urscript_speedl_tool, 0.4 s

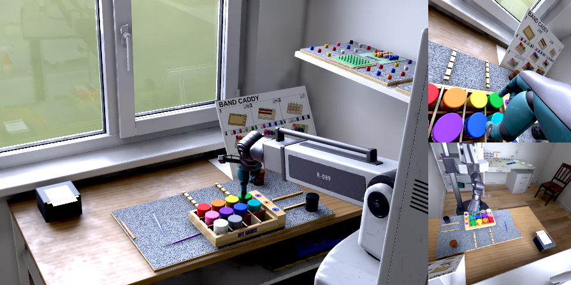R 114 880 1581, 0 100 -1, 2 1 100, 31, tips 15 13 122, 15 82 123, 6 36 85, -8 31 77, -18 31 69. Base. Camera 1000, 1 41 91, 100 -3 0

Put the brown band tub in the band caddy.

speedl(in_tool([-0.079, 0.277, -0.002, -0.01, 0.00, -0.59]), a=5)
rq_move(169)
set_thumb([0.000, 0.000, 0.000])
set_index([0.000, 0.000, 0.000])
set_middle([0.000, 0.000, 0.000])
set_ring([0.000, 0.000, 0.000])
set_little([0.002, 0.002, 0.003])
set_base([0.000, 0.000, 0.000])
